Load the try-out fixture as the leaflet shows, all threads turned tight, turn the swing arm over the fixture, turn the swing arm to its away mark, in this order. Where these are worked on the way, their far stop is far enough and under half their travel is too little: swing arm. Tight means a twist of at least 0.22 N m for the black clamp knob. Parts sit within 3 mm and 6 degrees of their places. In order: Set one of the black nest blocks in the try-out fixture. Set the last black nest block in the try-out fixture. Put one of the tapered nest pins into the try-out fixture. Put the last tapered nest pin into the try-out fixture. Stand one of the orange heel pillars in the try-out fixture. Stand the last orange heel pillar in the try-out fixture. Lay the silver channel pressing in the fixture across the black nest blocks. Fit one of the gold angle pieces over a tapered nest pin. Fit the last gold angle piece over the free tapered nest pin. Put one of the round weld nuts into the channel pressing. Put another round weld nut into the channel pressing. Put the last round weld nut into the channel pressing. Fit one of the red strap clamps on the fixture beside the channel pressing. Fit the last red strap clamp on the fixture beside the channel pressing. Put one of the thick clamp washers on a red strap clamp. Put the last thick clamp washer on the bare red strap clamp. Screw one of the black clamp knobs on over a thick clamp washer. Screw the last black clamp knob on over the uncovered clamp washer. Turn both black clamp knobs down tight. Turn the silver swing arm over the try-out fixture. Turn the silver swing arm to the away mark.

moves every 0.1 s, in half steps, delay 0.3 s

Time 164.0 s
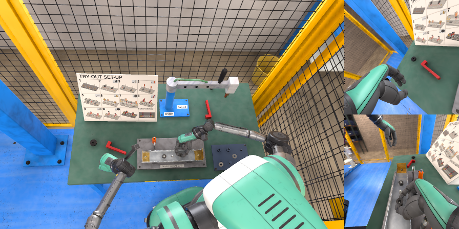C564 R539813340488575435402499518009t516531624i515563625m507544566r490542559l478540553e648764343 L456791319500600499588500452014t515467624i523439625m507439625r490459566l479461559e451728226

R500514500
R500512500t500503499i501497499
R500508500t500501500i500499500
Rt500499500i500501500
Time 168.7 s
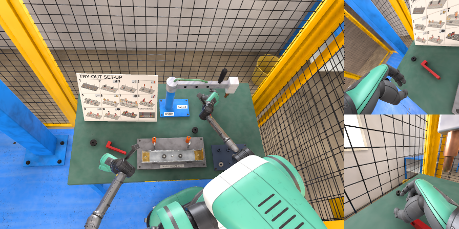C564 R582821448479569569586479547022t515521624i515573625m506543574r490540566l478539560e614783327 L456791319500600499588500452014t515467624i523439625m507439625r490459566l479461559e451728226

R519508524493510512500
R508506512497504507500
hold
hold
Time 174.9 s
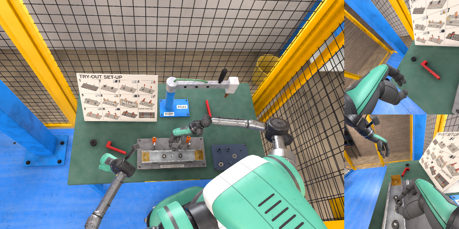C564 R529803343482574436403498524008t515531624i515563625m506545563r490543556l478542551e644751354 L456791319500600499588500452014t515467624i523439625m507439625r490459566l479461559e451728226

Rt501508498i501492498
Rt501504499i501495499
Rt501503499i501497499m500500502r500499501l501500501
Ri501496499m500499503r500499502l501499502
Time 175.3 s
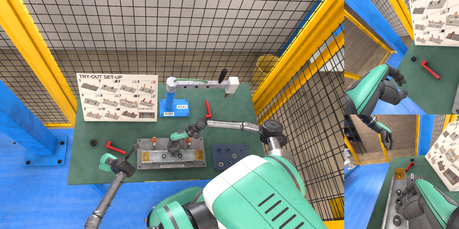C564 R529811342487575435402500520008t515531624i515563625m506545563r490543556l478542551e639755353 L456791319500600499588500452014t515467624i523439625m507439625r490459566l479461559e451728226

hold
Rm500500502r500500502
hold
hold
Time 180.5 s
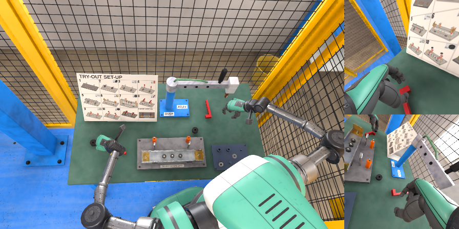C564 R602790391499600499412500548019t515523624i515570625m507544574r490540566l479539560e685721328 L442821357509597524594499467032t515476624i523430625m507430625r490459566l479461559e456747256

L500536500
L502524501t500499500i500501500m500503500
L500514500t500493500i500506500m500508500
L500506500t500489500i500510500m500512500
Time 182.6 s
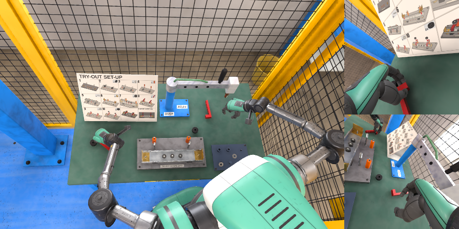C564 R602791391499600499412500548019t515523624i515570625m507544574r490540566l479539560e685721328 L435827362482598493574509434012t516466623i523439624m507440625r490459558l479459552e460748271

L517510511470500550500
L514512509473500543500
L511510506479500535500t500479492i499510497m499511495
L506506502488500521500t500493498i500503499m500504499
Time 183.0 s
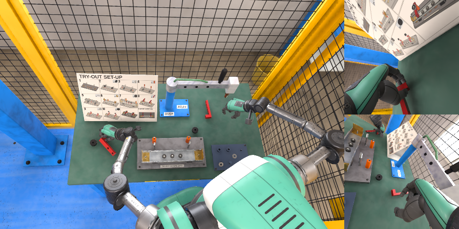C564 R602790391500600499412500548019t515523624i515570625m507544574r490540566l479539560e685721328 L436827365446579470565516426012t516466623i523439625m507440625r490458556l478458551e472751286

Lt500501500i500499500m500499500
Lt500501500
Lt500501500i499498500m500499499
Lt500502500i500498500m500498500
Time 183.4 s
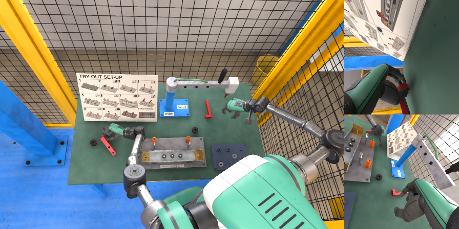C564 R602791391499600499412500548019t515523624i515570625m507544574r490540566l479539560e685721328 L437828366429558459560519423013t516467623i524438625m507439625r490458556l478458551e486756295

Lt500503500i500497500m500497500
Li500498500m500497500
Lt500503500i500499500m500497500r500502502l500501501
L500502500t499502500
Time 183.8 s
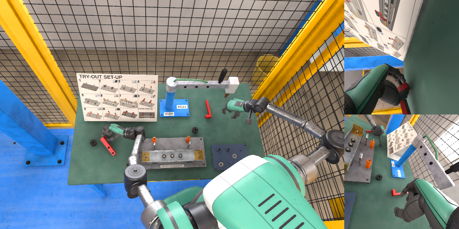C564 R602791391499600499412500548019t515523624i515570625m507544574r490540566l479539560e685721328 L437828365429557459560520423018t516469624i523436625m507437625r490458556l478458551e486756295

Lt499502500r500500502
Lr500500501l501500501
Lr500500501l501500501
Lr500500501l501500501
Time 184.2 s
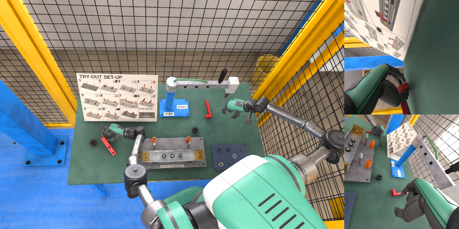C564 R602791391499600499412500548019t515523624i515570625m507544574r490540566l479539560e685721328 L437828365429557459560520423024t516472624i523434625m507433625r490459558l478459552e486756295

Ll500500501
hold
Le497506495
L502502501e499516489
Lt499500500e500522484
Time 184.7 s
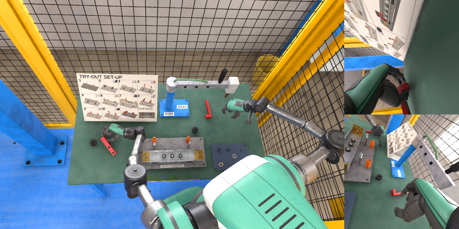C564 R602791391499600499412500548019t515523624i515570625m507544574r490540566l479539560e685721328 L437828365429557459560520423024t516473624i523434625m507433625r490459559l478459553e486756295

L500504500e503522484
Le504522485
Le507522485
Le509522486
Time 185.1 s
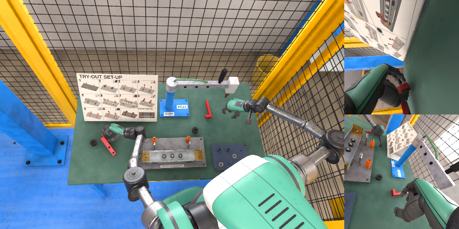C564 R602791391499600499412500548019t515523624i515570625m507544574r490540566l479539560e685721328 L437828366429558459560520423025t516473624i523434625m507433625r490459559l478459553e487759293

Le511522486
Lt500499500e514522489
L502502501e516520490
Le516520490
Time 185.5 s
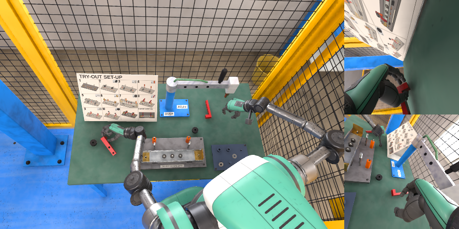C564 R602791391499600499412500548019t515523624i515570625m507544574r490540566l479539560e685721328 L437828365429558459561519423025t515473624i523434625m507433625r490459559l478459553e489764291

Le519520490
L511498506t500506501i500495501m500495500r500500502l500500502
L533484517500504500500t500507501i500494501m499495500r500502503
L541474523502512494500t499507501r500502503l501502503e498516477
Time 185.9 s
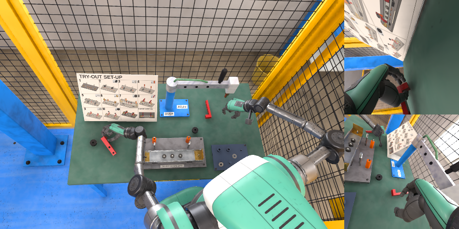C564 R602791391499600499412500548019t515523624i515570625m507544574r490540566l479539560e685721328 L437828365429558459561520423024t516472624i523434625m507433625r490459559l478459553e494770288

L529476516504526485500r500501503l501502503e473530442
L512474504506538479500t499501500m500499500l500501502e453532418
L503472497505548475500r500500502l500500502
L499470494503554471500t500499500r500500502
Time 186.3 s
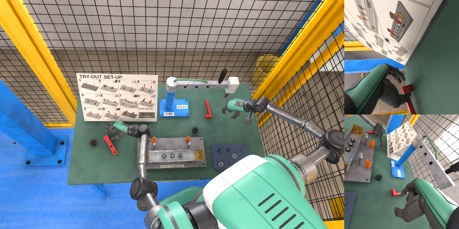C564 R602791391499600499412500548019t515523624i515570625m507544574r490540566l479539560e685721328 L444824369429561465556518419036t516479625i523429626m506428625r490461562l478460556e495772287

L498472490500558472500l501500502
L496472489499560473500r500499501
L495476483495560475500
L495480478492560475500
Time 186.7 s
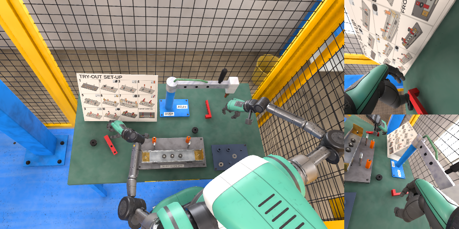C564 R602790391499600499412500548019t515523624i515570625m507544574r490540566l479539560e685721328 L444817370435576496521513403036t515479625i523428626m506428625r490461565l478461559e480776264

L492484468489560476500
L490490461489560476500e452448461
L489496463488560477500e475472480
L489504466485560477500e486480504
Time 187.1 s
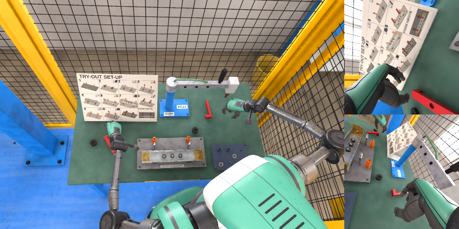C564 R602791391499600499412500548019t515523624i515570625m507544574r490540566l479539560e685721328 L444812367450585515483508402036t515479625i523428626m506428625r490460566l479461559e469769254

L490508471482558480500
L492512478481558485500
L494522485482552488500
L496528492484542492500
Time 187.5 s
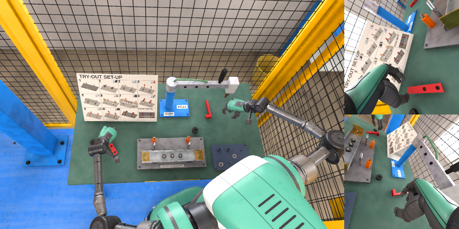C564 R602790391499600499412500548019t515523624i515570625m507544574r490540566l479539560e685721328 L443812358475594524439503421036t515479625i523428626m506428625r490460566l479461559e461760251

L498522496490526497500
L500510497496510499500
hold
L501502498498500499500
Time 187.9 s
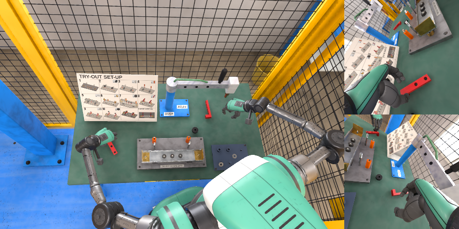C564 R602791391499600499412500548019t515523624i515570625m507544574r490540566l479539560e685721328 L443816356487597520418501443036t515479625i523428626m506428625r490460566l479461559e463759261

L500502500
L499502502500500500500
hold
hold
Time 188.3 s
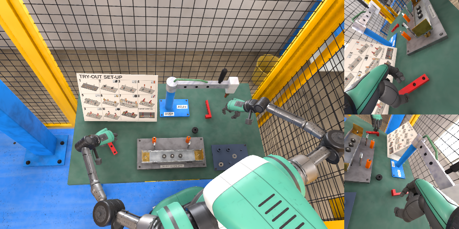C564 R602790391499600499412500548019t515523624i515570625m507544574r490540566l479539560e685721328 L443817356488597519417501445036t515479625i523428626m506428625r490460566l479461559e463758263

L502526501
L502548504t500499500i500501500m500502500
L503546505
L499532504
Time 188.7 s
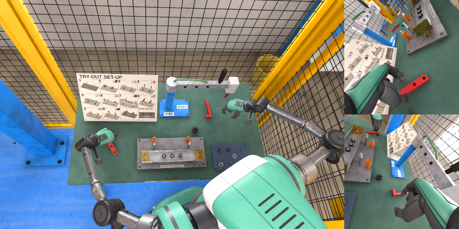C564 R602791391499600499412500548019t515523624i515570625m507544574r490540566l479539560e685721328 L443817356488597519417501445036t515479625i523428626m506428625r490460566l479461559e463758264

L499520502
hold
hold
Lt500497500i500504500m500503500
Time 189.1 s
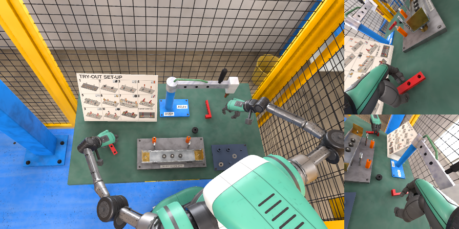C564 R602791391499600499412500548019t515523624i515570625m507544574r490540566l479539560e685721328 L443826357488597519417501445034t515478625i523429626m506429625r490460566l479461559e466760267

Lt500491500i500510500m500509500
L500502500t500495500i500505500m500503500
Lt500490497i500505498m500505498r500500499l500500499
Lt501481493i499509496m500508496r500500497l500500497
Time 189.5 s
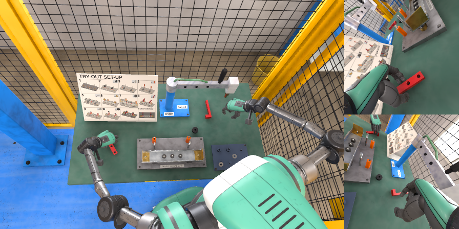C564 R602791391499600499412500548019t515523624i515570625m507544574r490540566l479539560e685721328 L443826357488597519417501445027t515475625i523433626m506433626r490460566l479461559e466760267

Lt503471488i498515494m499514494
Lt503472489i498515495m499514494r500500497
Li498515495r500500497l501499498
Li498515495l501499498
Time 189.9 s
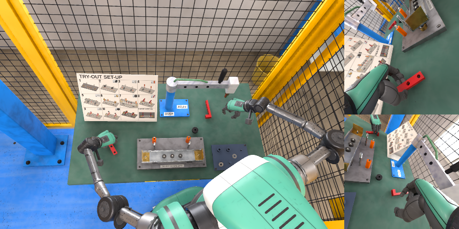C564 R602791391499600499412500548019t515523624i515570625m507544574r490540566l479539560e685721328 L443826357488597519417501445017t515468623i524436625m507436624r490460564l479460558e466760267

Lr500500497l501499498
Lt503472488r500499497l500500498
hold
Lr500499497l500500498
hold
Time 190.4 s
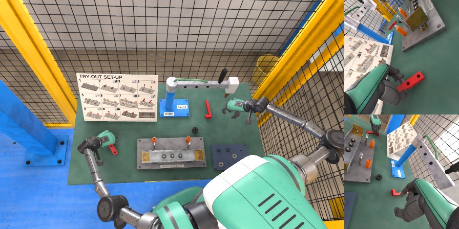C564 R602791391499600499412500548019t515523624i515570625m507544574r490540566l479539560e685721328 L443826357488597519417501445016t515468624i523437625m506437624r490460560l479460555e466760267

L499500502
Lr500499499l500499499
L500500500
hold
Lr499498499
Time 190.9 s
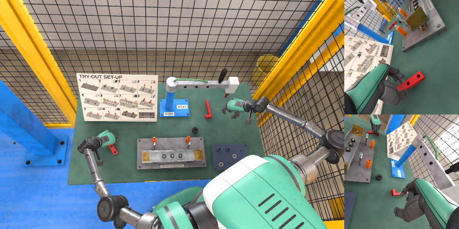C564 R602791391499600499412500548019t515523624i515570625m507544574r490540566l479539560e685721328 L443826357488597519417501445016t515468623i523437625m506437624r490459557l479459552e466760268

L503486500499490502500
L508462499499476502500
L516450500498460499500
L525456497497444497500
L533464498497434497500
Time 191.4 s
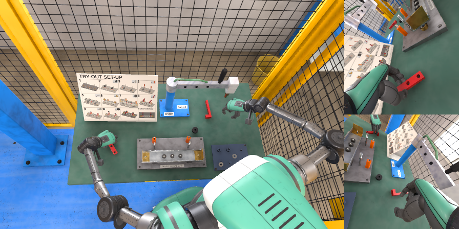C564 R602791391499600499412500548019t515523624i515570625m507544574r490540566l479539560e685721328 L443825357487598518418500442016t515468623i523437625m506437624r490457556l478458551e466760266

L537468499498432496500
L545472498499432494500
L552474496501432496500
L562474494501432496500
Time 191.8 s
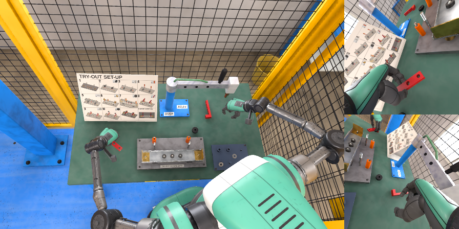C564 R602791391499600499412500548019t515523624i515570625m507544574r490540566l479539560e685721328 L449815356482598508452498412016t515468623i523437625m506437624r489457556l478458551e461760251

L569474492501432496500
L578472489501430496500
L587470488501430496500
L590470488503430497500
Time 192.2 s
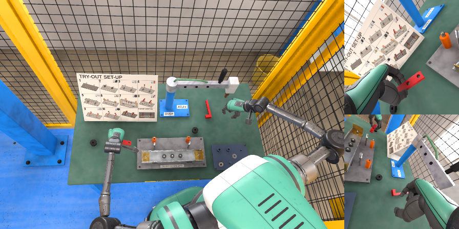C564 R602791391499600499412500548019t515523624i515570625m507544574r490540566l479539560e685721328 L459810355483598500495499400016t515468623i523437625m506437624r489457556l478458551e462762247

L590468488503430497500
L587470485502432494500e555534565
L581474486503432493500e560528569
L566482489504442495500
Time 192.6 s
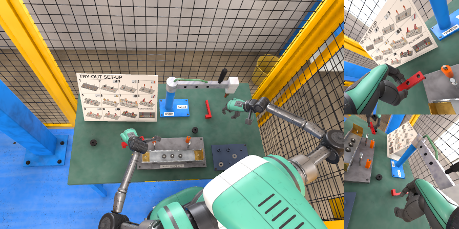C564 R602791391499600499412500548019t515523624i515570625m507544574r490540566l479539560e685721328 L477803352488599494545500411016t515468623i523437625m506437624r489457556l478458551e470770253

L541490494501462498500
L521496496500474497500
L523494503503480497500e553524520
L523494503504482498500e633560508
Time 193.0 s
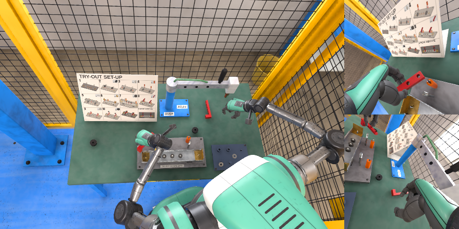C564 R602791391499600499412500548019t515523624i515570625m507544574r490540566l479539560e685721328 L495797349495600494584501445016t515468623i523437625m506437624r489457556l478458551e483778266

L516500493498480499500e651558499
L516506487498472499500e616528504
L523506491504456498500e615510514
L526512493507444498500e624500519
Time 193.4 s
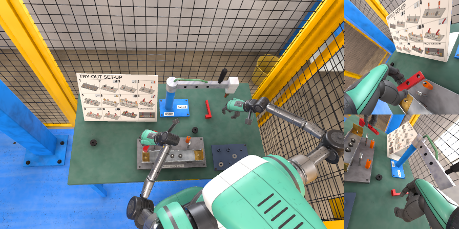C564 R602791391500600499412500548019t515523624i515570625m507544574r490540566l479539560e685721328 L498795350498600496590500457016t515468623i523437625m506437624r489457556l478458551e498784268

L522522495506450499500e590494514
L514528496504462501500e548494508
L507520498503480500500
L503508500500492500500
